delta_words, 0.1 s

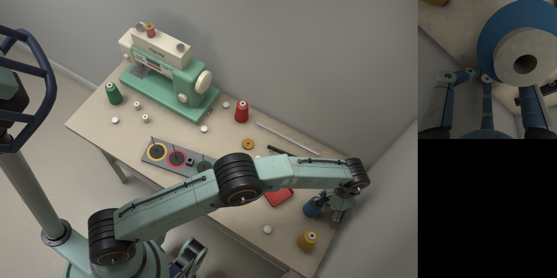R 377 1200 355, 6 100 -6, 20 5 98, 30, tips 0 -23 146, 20 12 146, -20 11 147. Base. Camera 1230, -3 89 46, 100 3 0

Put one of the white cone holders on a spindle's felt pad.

R right 0 close 16t500510500i491495500m504498500 B500500500
